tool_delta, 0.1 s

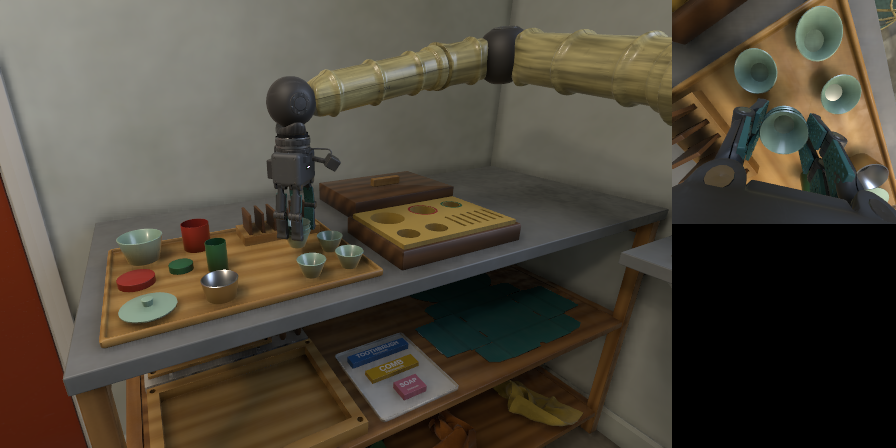R -79 275 715, 0 100 0, -31 0 -95, 51. Camera 349, 0 36 93, 100 1 0

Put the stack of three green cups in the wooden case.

R531487467500500500495
